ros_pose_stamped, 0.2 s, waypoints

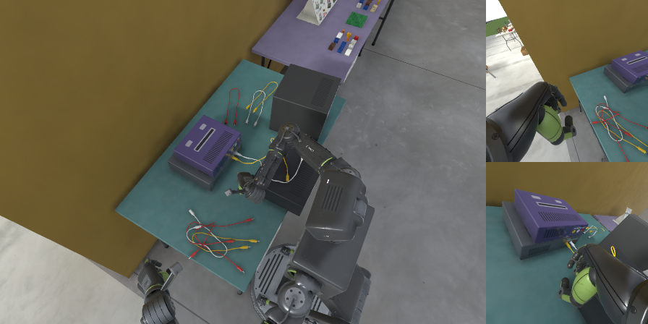R 451 -139 153, 23 3 -97, 58 -81 11, 11, tips 17 29 106, 18 65 108, 6 43 74, -10 40 66, -21 39 60. L 444 337 419, -1 -42 -91, -100 1 0, 10, tips 17 -29 107, 17 -65 108, 6 -43 75, -10 -41 66, -22 -39 59. Base. Camera 135 373 1391, 25 -44 -86, -87 -49 0
right_pose: {position: {x: 0.4514, y: -0.1386, z: 0.1531}, orientation: {x: 0.944, y: 0.308, z: 0.115, w: 0.022}}
right_gripper: {position: 0.0107}
right_thumb: {thumb_x: 0.0174, thumb_y: 0.0286, thumb_z: 0.1063}
right_index: {index_x: 0.0177, index_y: 0.0654, index_z: 0.1076}
right_middle: {middle_x: 0.0064, middle_y: 0.0432, middle_z: 0.0742}
right_ring: {ring_x: -0.0098, ring_y: 0.0401, ring_z: 0.0660}
right_little: {little_x: -0.0210, little_y: 0.0388, little_z: 0.0598}
left_pose: {position: {x: 0.4440, y: 0.3367, z: 0.4186}, orientation: {x: 0.688, y: -0.693, z: 0.151, w: 0.154}}
left_gripper: {position: 0.0104}
left_thumb: {thumb_x: 0.0174, thumb_y: -0.0287, thumb_z: 0.1066}
left_index: {index_x: 0.0174, index_y: -0.0653, index_z: 0.1080}
left_middle: {middle_x: 0.0063, middle_y: -0.0430, middle_z: 0.0745}
left_ring: {ring_x: -0.0098, ring_y: -0.0405, ring_z: 0.0662}
left_little: {little_x: -0.0218, little_y: -0.0394, little_z: 0.0594}
base: {forward: 0.0000, left: 0.0000, turn_left: 0.000}

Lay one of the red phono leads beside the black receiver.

right_pose: {position: {x: 0.4474, y: -0.1421, z: 0.1545}, orientation: {x: 0.944, y: 0.308, z: 0.117, w: 0.021}}
right_gripper: {position: 0.0109}
right_thumb: {thumb_x: 0.0165, thumb_y: 0.0288, thumb_z: 0.1065}
right_index: {index_x: 0.0177, index_y: 0.0657, index_z: 0.1074}
right_middle: {middle_x: 0.0064, middle_y: 0.0433, middle_z: 0.0744}
right_ring: {ring_x: -0.0098, ring_y: 0.0402, ring_z: 0.0654}
right_little: {little_x: -0.0215, little_y: 0.0389, little_z: 0.0591}
left_pose: {position: {x: 0.4388, y: 0.3326, z: 0.4223}, orientation: {x: 0.688, y: -0.693, z: 0.152, w: 0.150}}
left_gripper: {position: 0.0103}
left_thumb: {thumb_x: 0.0174, thumb_y: -0.0285, thumb_z: 0.1064}
left_index: {index_x: 0.0175, index_y: -0.0655, index_z: 0.1080}
left_middle: {middle_x: 0.0062, middle_y: -0.0431, middle_z: 0.0747}
left_ring: {ring_x: -0.0098, ring_y: -0.0405, ring_z: 0.0663}
left_little: {little_x: -0.0216, little_y: -0.0394, little_z: 0.0594}
base: {forward: 0.0031, left: 0.0021, turn_left: -0.011}
